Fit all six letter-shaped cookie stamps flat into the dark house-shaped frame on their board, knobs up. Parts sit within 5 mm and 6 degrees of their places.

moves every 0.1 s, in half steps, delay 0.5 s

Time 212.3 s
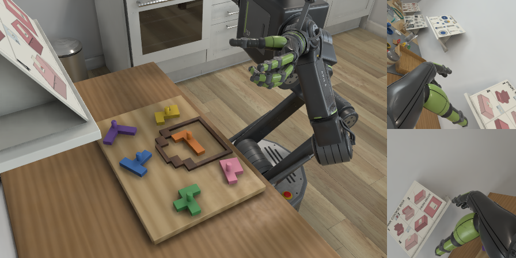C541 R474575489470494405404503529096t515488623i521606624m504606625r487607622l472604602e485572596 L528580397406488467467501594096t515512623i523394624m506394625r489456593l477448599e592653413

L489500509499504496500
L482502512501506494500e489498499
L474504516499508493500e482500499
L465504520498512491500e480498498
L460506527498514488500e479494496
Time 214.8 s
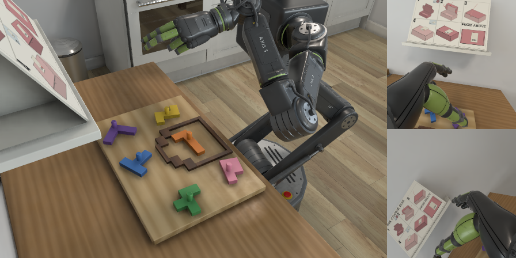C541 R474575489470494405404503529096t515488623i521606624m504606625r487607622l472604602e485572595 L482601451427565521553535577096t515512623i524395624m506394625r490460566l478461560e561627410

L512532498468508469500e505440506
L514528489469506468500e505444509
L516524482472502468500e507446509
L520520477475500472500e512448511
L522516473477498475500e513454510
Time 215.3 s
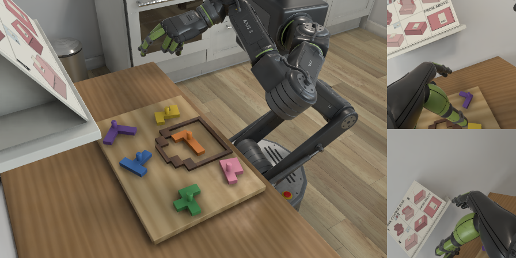C541 R474575489470494405404503529096t515488623i521606624m504606625r487607622l472604602e486572595 L481613460455589506576535555096t515512623i524395624m506394625r490460566l478461560e557610411

L523512468478496476500e516454510
L523510468481496477500e517456512
L523506468483496478500e516462510
L523502468485494481500e516466510
L523498471488492484500e516468510
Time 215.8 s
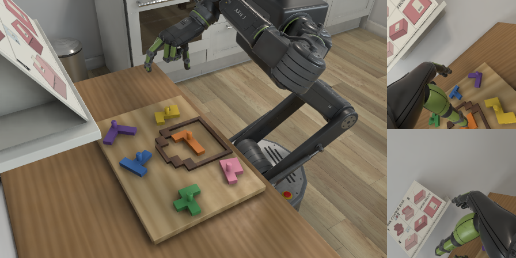C541 R474575489470494405404503529096t515488623i521606624m504606625r487607622l472604602e486572595 L486621456483597481587524543096t515512623i524395624m506394625r490460566l478461560e559594414

L522498473490494485500e515474509
L520498477492494486500e513478507
L518498481494494489500e511482507
L514496486494496492500e509486505
L511496491495498494500e508490504
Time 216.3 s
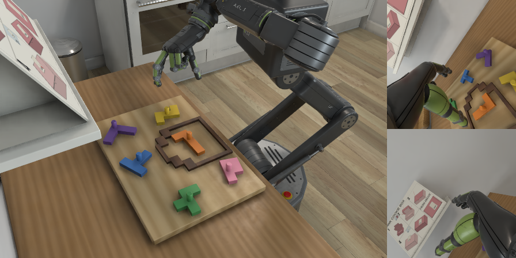C541 R474575489470494405404503529096t515488623i521606624m504606625r487607622l472604602e486572595 L493624446505593465589512544096t515512623i524395624m506394625r490460566l478461560e563583416

L508496494498498497500e504496502
Le503498500
hold
hold
hold
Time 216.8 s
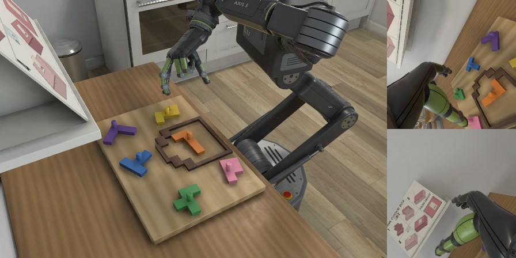C541 R474575489470494405404503529096t515488623i521606624m504606625r487607622l472604602e486572595 L498624439517589459588505548096t515512623i524395624m506394625r490460566l478461560e567578418

hold
hold
L504496505
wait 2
L500500503t500499500i500501500m500501500
L502520503t500488501i500515501m500512500
L502542503i500515501
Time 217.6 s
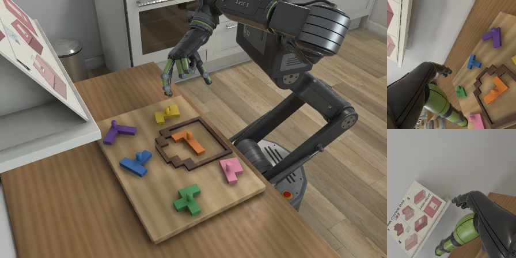C541 R474575489470494405404503529096t515488623i521606624m504606625r487607622l472604602e486572595 L499624438519589458587504549096t515512623i524395624m506394625r490460566l478461560e568577419

L501552502t500486501i500513500m500512500
L501552502t500488500i500511500m500512500
L502552503t500487500i500512500m500512500
L502550503t500487500i500512500m500512500e488514497
L502550503t500488500i500505500m500512500e486512498
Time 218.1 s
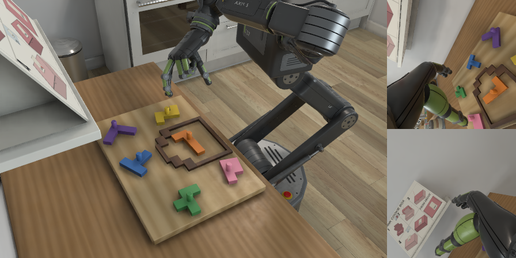C541 R474575489470494405404503529096t515488623i521606624m504606625r487607622l472604602e486572595 L499626439519589458587504549096t515509624i524399625m506397625r490460566l478461560e567578418

L502548503t500497500i500505500m500505500
L501540502t500498500m500505500
L501532502t500502500i500501500m501500500
L502516503t501490499i500504500m500506499r500499499l500500499
Lt500497500i500501500m500502500r500499500l501500500
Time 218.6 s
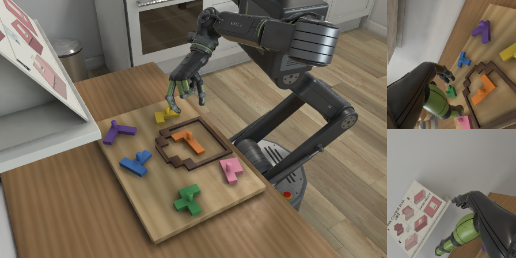C541 R474575489470494405404503529096t515488623i521606624m504606625r487607622l472604602e486572595 L499641438519589458587504549055t515488624i524421625m506417625r490460566l478461560e564583417

Lt501487498i499507499m500507498r500500499l501500499
Lt499502500i500499500m500499500r500500501l500500501
hold
Lt499506501
L501498502
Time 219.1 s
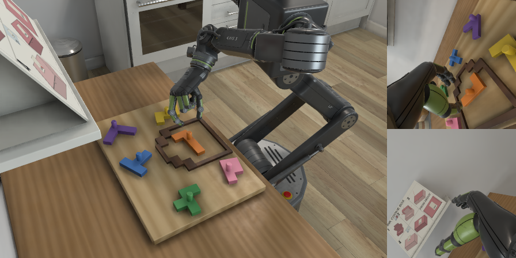C541 R474575489470494405404503529096t515488623i521606624m504606625r487607622l472604602e486572595 L499651438519589458587504549043t515483624i524425625m506425625r490460566l478461559e560587416

hold
hold
L500516500t500494500i500505500m500504500
L499534498
L499540498t500494500i500505500m500504500
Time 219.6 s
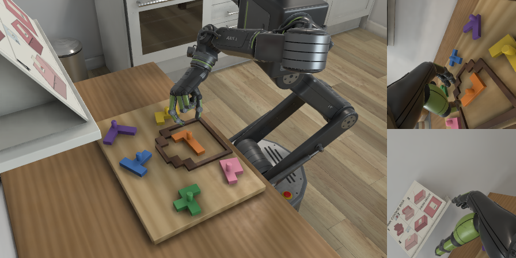C541 R474575489470494405404503529096t515488623i521606624m504606625r487607622l472604602e486572595 L499651438519589458587504549039t515480624i524426625m506426625r490460567l478461560e560587416

L499540498t500495500i500505500m500504500
L502534499t500496500i500505500m500504500e488510502
L503524500t500496500i500505500m500504500
L502510503500502500500t500496500i500505500m500504500
L502502503t500496500i500505500m500504500
Lt500496500i500505500m500504500
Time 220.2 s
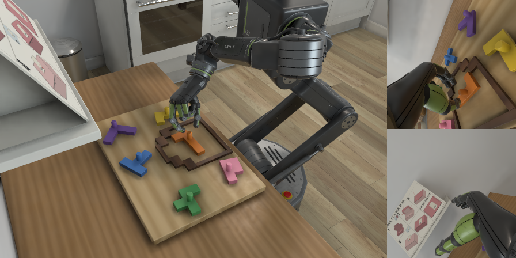C541 R474575489470494405404503529096t515488623i521606624m504606625r487607622l472604602e486572595 L499659438519589458587504549029t515475624i524431625m506430625r490460567l478461560e558590415

Lt500496500i500505500m500504500
Lt500495500i500506500m500504500
Lt500498500i500506500m500504500
Lt500500499i500501499m500502500
Lt500494498i499503498m500501499r500500499l501500499
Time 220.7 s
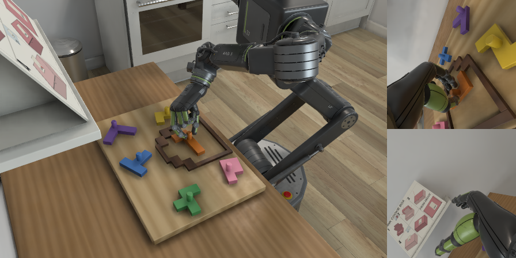C541 R474575489470494405404503529096t515488623i521606624m504606625r487607622l472604602e486572595 L499663438519589458587504548016t515468624i524439626m506436625r490460567l478461560e557592415

Lt501489496i499503498m500502498r500500497l501500497
Lt501487496i499505498m500503498
Lt501489497r500500497
Lm500504499r500500497l501500497
Lt501491498r500502499
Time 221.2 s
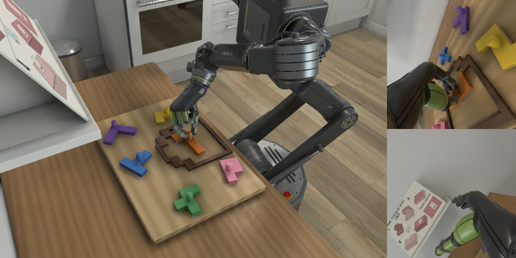C541 R474575489470494405404503529096t515488623i521606624m504606625r487607622l472604602e486572595 L499663438519589458587504548011t515468625i524443626m506440625r490460567l478461560e557592415

Lm500505498
Lr500502500
Lr500502500
hold
Li499504499
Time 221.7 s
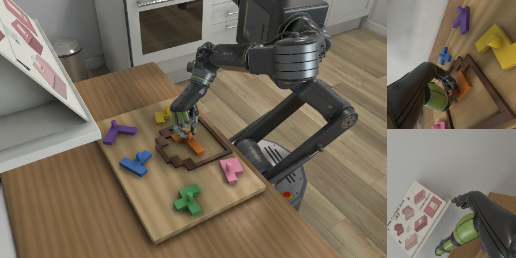C541 R474575489470494405404503529096t515488623i521606624m504606625r487607622l472604602e486572595 L499663438519589458587504548008t515465624i524444625m506440625r490460562l479461556e557592415

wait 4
L501476502
L501456502
L501456502500510500500
L504466502500522500500
L509470498500532500500r500501501
L515472496500538500500i500501500
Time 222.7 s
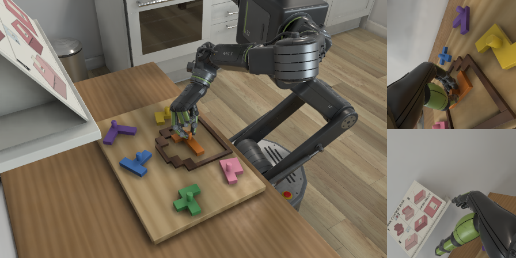C541 R474575489470494405404503529096t515488623i521606624m504606625r487607622l472604602e486572595 L499663438519589458587504548008t515465624i524444625m506440625r490463562l479461555e557592415

L522478493500546500500e590538469
L527486489500552500500t499494498i500501500r500501501e611560466
L532492482502558499500
L535494480502562499500r500501501
L536496481501564502500
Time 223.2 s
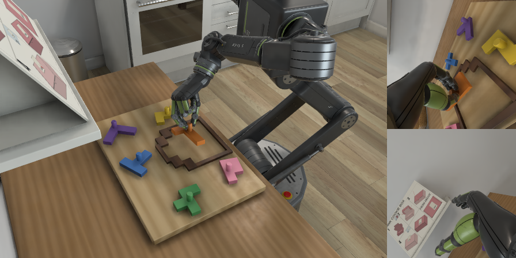C541 R474575489471494405404503529096t515488623i521606624m504606625r487607622l472604602e486572595 L499654437513589456594504535006t516464624i523447624m506439625r490463563l479461555e566590413

L535498483501564502500
L532498479500564500500
L531500478500562500500
L529504479500558500500
L525510480500552500500
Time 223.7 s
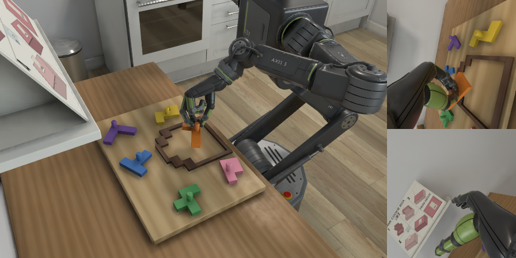C541 R474575489471494405404503529096t515488623i521606624m504606625r487607622l472604602e486572596 L506651432490589455599503485004t516463624i523448624m506439625r491465564l480461555e597607406

L517516486502544499500e508520507
L512520493500536500500e500512503
L506522498500528500500
L503524500500520500500
L500512500500510500500
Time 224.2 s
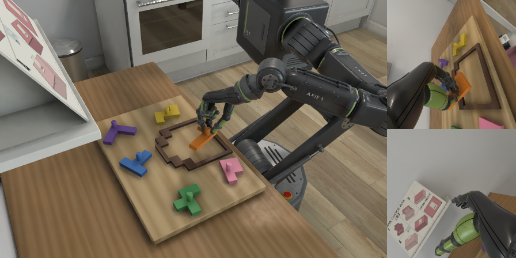C541 R474575489471494405404503529096t515488623i521606624m504606625r487607622l472604602e486572596 L514651427466589469574505433004t516463624i523448624m506439625r491465565l480461555e618625411

hold
L500498503
hold
hold
hold
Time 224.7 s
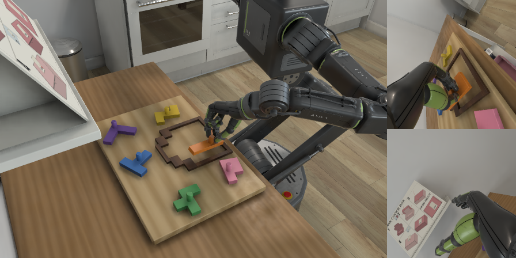C541 R474575489471494405404503529096t515488623i521606624m504606625r487607622l472604602e486572596 L517657425457588482549506413004t516463624i523448624m506439625r491465565l480461555e620627412

hold
L498498501
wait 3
L501498502497504490500
L503498500495506481500
L503500500497506480500
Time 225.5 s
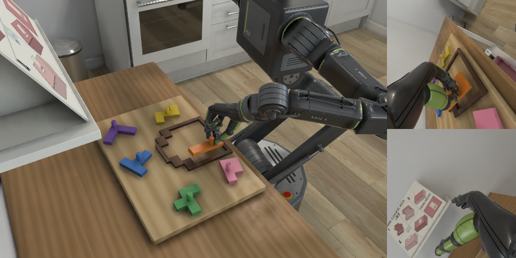C541 R474575489470494405404503529096t515488623i521606624m504606625r487607622l472604602e486572596 L517657425457589482548506412004t516463624i523448624m506439625r491465565l480461555e619627412

L501502502498506481500
L501508502497502487500
L501516502
L502516503
L501510502
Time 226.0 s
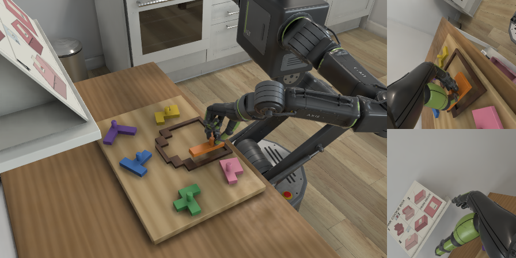C541 R474575489470494405404503529096t515488623i521606624m504606625r487607622l472604602e486572596 L517658425463591482546501411004t516463624i523448624m506439625r491465565l480461555e616624410

L501506502500502500500
L503506500
L502504499
L503502498
L503500500500502500500
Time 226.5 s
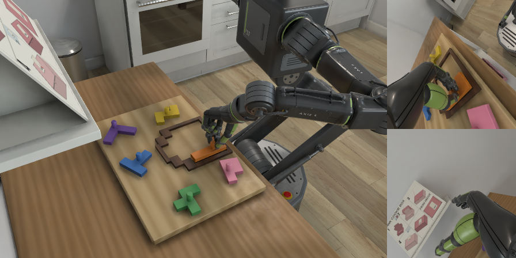C541 R474575489470494405404503529096t515488623i521606624m504606625r487607622l472604602e486572596 L518661425472594481544495410004t516463624i523448624m506439625r491465565l480461555e613620409

hold
hold
Lt499496499m500504499r500501501
Lt500499500m500501500r500500501
Lt500501500i500499500m500499500r500500499
